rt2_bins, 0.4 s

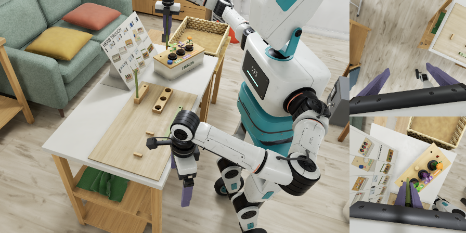R 339 -678 1041, 1 1 -100, -93 37 0, 12. L 504 327 1088, 0 0 -100, 0 -100 0, 128. Base. Camera 660 810 1874, -18 -69 -70, -98 22 4

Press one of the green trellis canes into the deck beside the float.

0 66 83 130 128 128 128 255 128 128 128 128 128 128 0 128 128 128
